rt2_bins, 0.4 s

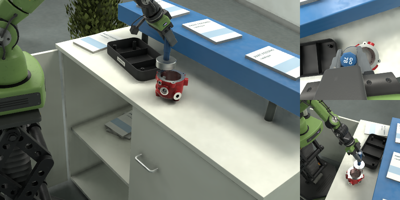R 601 -27 1109, 58 7 -81, 12 -99 0, 32. Camera -55 -1157 1663, 39 75 -53, 90 -43 6

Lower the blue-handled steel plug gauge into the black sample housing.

0 125 205 126 127 127 143 254
